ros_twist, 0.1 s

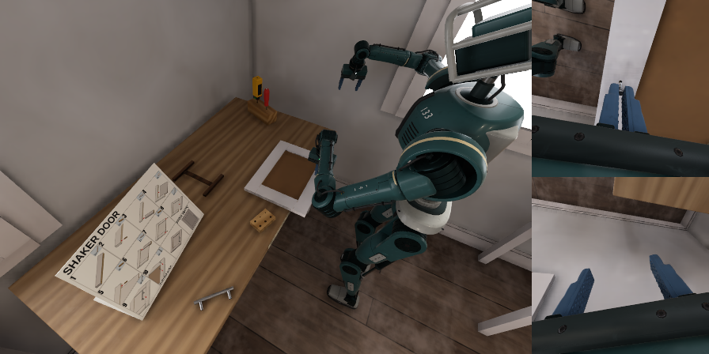R 445 -444 1053, 9 -21 -97, 91 41 0, 75. L 382 11 863, 0 0 -100, 100 3 0, 6. Base. Camera 211 807 1719, 32 -57 -75, -86 -51 2

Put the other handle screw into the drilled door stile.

right_twist: {linear: {x: 0.000, y: 0.000, z: 0.000}, angular: {x: 0.00, y: 0.00, z: 0.00}}
right_gripper: {position: 0.075}
left_twist: {linear: {x: -0.001, y: 0.003, z: -0.011}, angular: {x: -0.02, y: 0.01, z: 0.02}}
left_gripper: {position: 0.000}
cmd_vel: {linear: {x: 0.000, y: 0.000}, angular: {z: 0.00}}
